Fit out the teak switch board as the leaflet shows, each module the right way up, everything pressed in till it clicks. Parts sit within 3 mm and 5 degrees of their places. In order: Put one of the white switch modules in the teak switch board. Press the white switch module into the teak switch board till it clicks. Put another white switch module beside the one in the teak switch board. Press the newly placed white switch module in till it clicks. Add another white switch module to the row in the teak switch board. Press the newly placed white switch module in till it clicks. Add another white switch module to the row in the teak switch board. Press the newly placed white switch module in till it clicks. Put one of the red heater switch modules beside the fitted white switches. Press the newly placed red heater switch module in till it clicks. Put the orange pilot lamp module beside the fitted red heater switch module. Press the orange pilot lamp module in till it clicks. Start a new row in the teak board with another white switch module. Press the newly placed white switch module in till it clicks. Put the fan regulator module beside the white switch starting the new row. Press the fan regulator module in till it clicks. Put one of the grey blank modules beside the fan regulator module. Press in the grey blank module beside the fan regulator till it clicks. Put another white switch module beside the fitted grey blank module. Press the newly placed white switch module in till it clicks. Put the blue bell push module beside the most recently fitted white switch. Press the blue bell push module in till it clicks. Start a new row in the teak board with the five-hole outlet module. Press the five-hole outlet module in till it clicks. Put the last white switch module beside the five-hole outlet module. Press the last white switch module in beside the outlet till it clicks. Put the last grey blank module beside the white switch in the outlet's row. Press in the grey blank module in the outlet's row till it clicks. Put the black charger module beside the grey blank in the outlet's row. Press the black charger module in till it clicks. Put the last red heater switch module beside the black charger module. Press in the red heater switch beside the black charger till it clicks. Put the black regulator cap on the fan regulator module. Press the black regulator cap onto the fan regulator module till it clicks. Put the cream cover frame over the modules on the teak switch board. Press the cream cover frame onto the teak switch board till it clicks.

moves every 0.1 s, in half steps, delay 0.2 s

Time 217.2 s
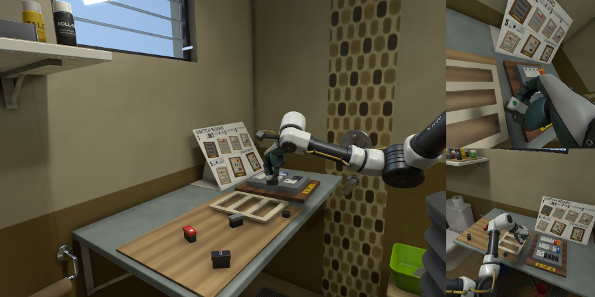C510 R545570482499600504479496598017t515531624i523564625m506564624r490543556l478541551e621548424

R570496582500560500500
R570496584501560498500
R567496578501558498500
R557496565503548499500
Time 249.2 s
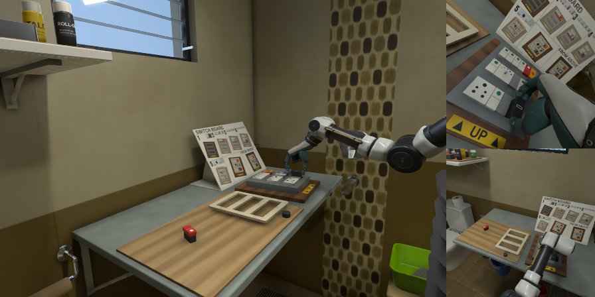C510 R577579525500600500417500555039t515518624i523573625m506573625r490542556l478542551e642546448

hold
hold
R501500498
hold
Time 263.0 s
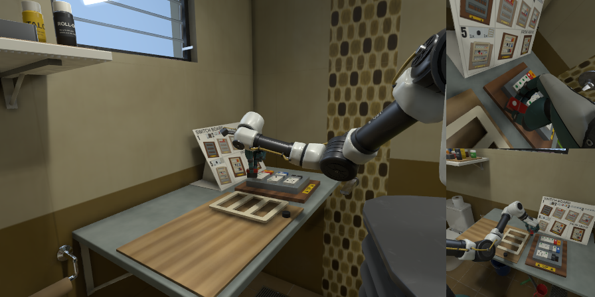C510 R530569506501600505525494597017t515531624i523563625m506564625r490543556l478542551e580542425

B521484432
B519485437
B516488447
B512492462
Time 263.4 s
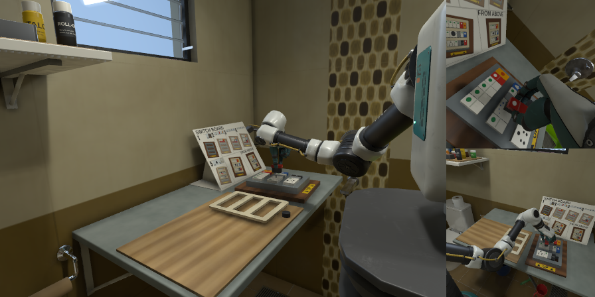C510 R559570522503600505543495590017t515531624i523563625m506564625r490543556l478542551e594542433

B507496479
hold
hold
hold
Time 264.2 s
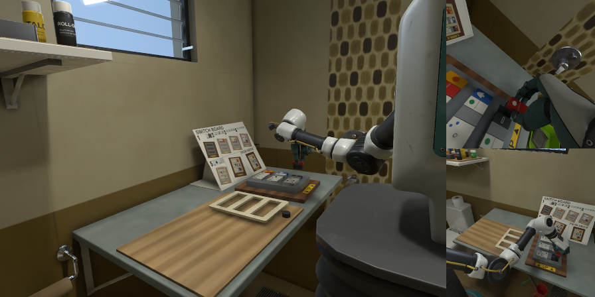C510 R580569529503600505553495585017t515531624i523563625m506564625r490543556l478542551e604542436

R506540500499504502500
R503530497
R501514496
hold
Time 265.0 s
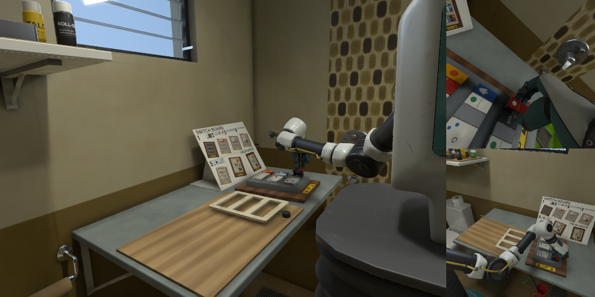C510 R581578530502600504555496583017t515531624i523563625m506564625r490543556l478542551e603544435

hold
R501500496
R501504496
R501510496
R501512498
hold
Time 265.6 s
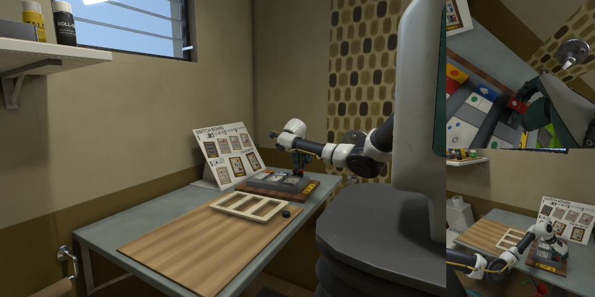C510 R581579530502600505555495583017t515531624i523563625m506563624r490543556l478542551e603544434

R501502498
hold
hold
R501500498t501510498i499495499m500496499
R501498498t499500500i500499500m500499500
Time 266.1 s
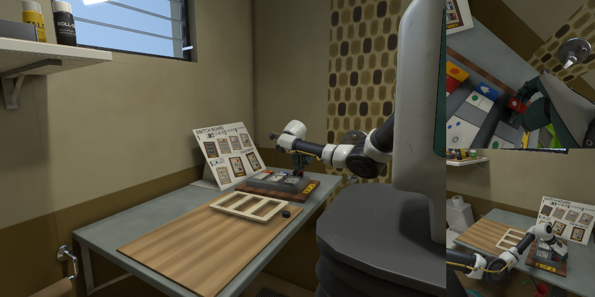C510 R581580529501600505555495583017t515530624i523563625m506563624r490543556l478542551e603544434

Rt500498500i500502500m500502500
R501494496t500496500i500504500m500504500
R499478496t500493500i500507500m500507500r500499502l500499501
R501460498t500493500i500506500m500506500r500498505l501498505
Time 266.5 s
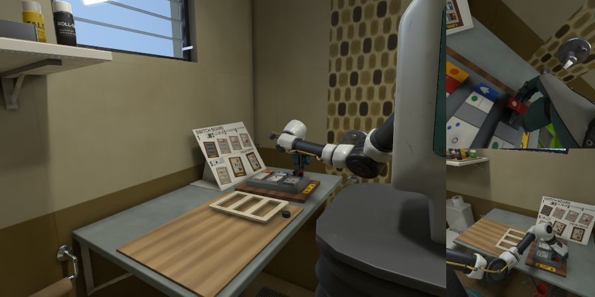C510 R581580530501600504555496583022t515528624i523565625m506566625r490543556l478542551e603544434

R508462513497500501500t500496500r500499504l501499504
R519478527493500502500r500498506l501498504
R519494527493502502500l500499504
R511500518496500501500r500499504l500500504
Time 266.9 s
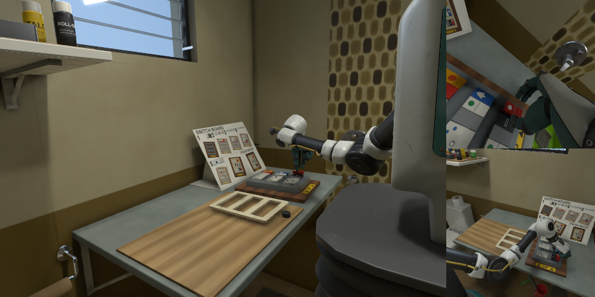C510 R582575531501600503555497583034t515522624i523571625m506571625r490542560l478540555e603542436

R504510506i500501500
R503516499500500500500r500500502
R501522496
R501528496
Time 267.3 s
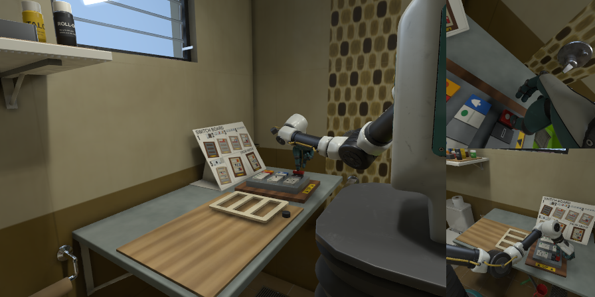C510 R584577535501600500555500584035t515521624i523572625m506572625r490540565l478539559e600539439

R501532496
R501532496t499501501
R502536494
R501534496t500502501
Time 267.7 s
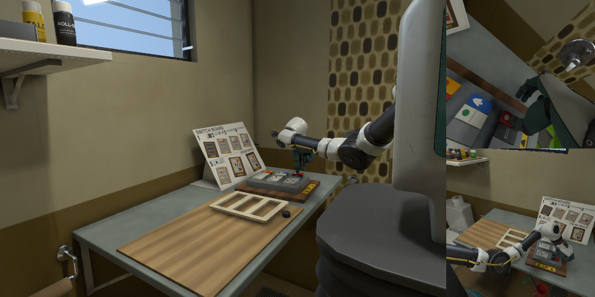C510 R584581535500600500555500583036t515520624i523572625m506572625r490540566l478539559e598539438

hold
Rt501503500
hold
Rt501504500
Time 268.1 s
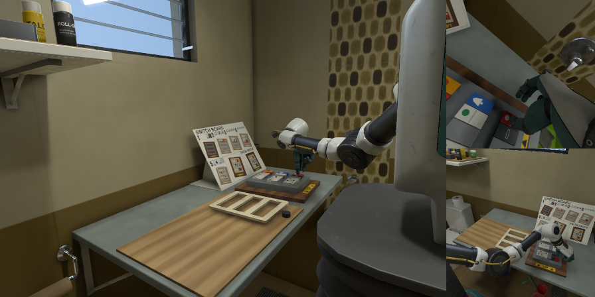C510 R584581535499600500555501583037t514520624i523572625m506572625r490540566l478539559e598539439

R500534494
R500522494t501505500
R500498494
R499468491501498496500t501505501
R494432487501490496500
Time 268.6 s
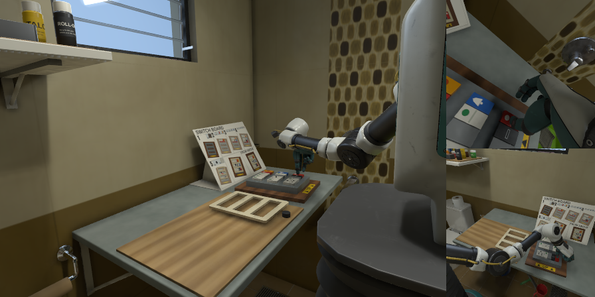C510 R584581535498600499555501583037t515520624i523572625m506572625r490540566l478539559e598538439

R485424474497474497500t499500500
R475450460490456499500t499498499
R468482450485444499500t500497499
R464494448483438501500t500498500
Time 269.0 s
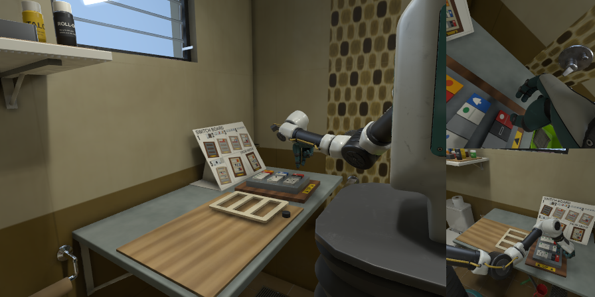C510 R583572534500600498549501587032t516524625i523572625m506572625r490540566l478539559e603538439

R464498448485436501500
R464498448485436501500
R465496447487436502500
R465494445489434503500
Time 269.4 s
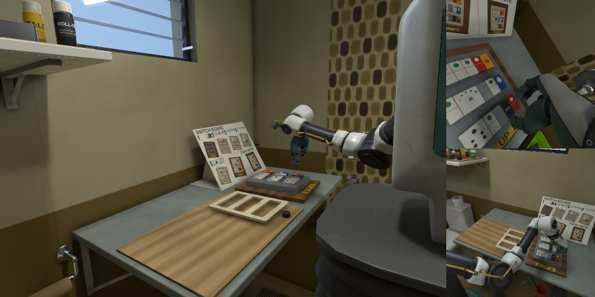C510 R576570523504599489510511599035t515522624i523572625m506572625r490540566l478539559e614539437

R468496443489434501500
R468496443491434501500
R468496443491436503500
R468496443492436504500
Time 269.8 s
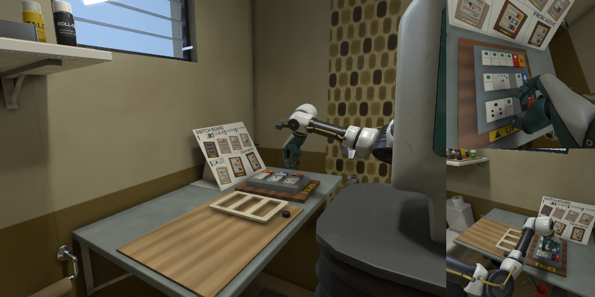C510 R570570513510598484466519592035t515522625i523572625m506572625r490540566l478539559e624536437

R470496442492436504500
R471498440494434506500
R474496439496434507500
R476496438496436507500
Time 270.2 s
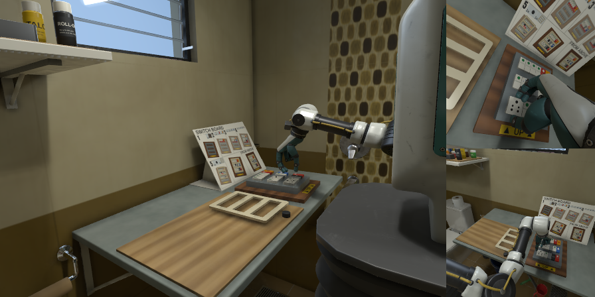C510 R564570501516597485430522568035t515522625i523572625m506572625r490540566l478539559e629532437

R474496437496436507500
R474496437498436508500
R476496438498434508500
R479496436497436510500
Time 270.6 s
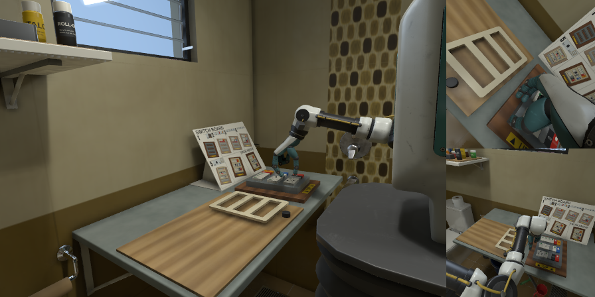C510 R558570488518598491405520524035t515522625i523572625m506572625r490540566l478539559e633529437

R479496434496436511500
R482496431496436511500
R483496429498436512500
R483496429498438514500
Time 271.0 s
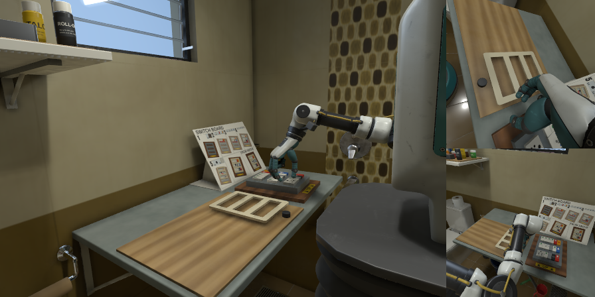C510 R554570475515599497403514480035t515522625i523572625m506572625r490540566l478539559e633529437

R485498428498438514500
R485498430498436514500
R487498437498444512500
R489496450497456510500
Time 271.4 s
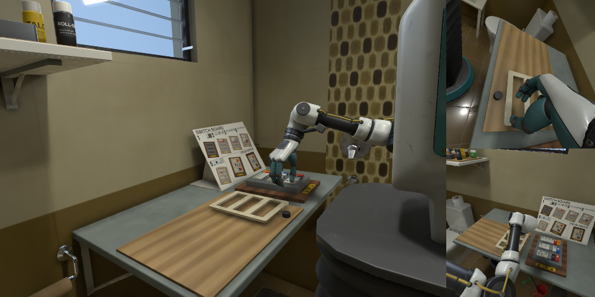C510 R551570462506600501420505440035t515522625i523572625m506572625r490540566l478539559e630533436

R493496468498472506500
R497496484
hold
R501498498
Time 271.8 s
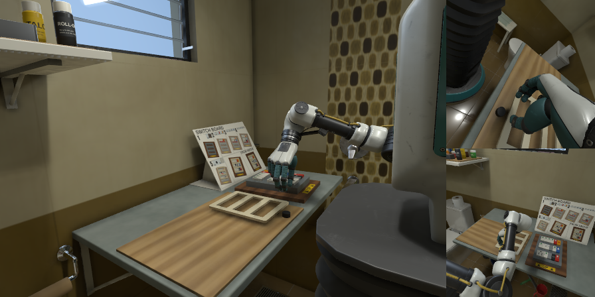C510 R549570453500600500440500420035t515522625i523572625m506572625r490540566l478539559e627537434

R500498500500500500500
hold
hold
hold
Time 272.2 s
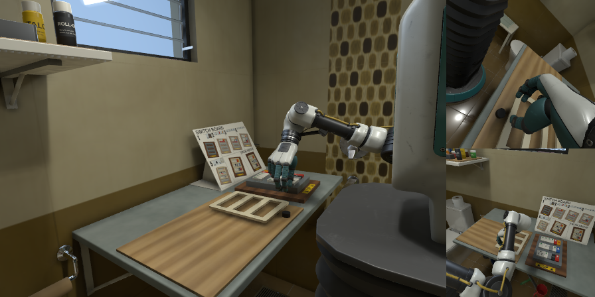C510 R549570453499600500440500420035t515522625i523572625m506572625r490540566l478539559e627537434

hold
R499498497
hold
hold
R499498497
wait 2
R501526498t500498500i500502501m501503501
R501554498
R499568496t500498500i500501500
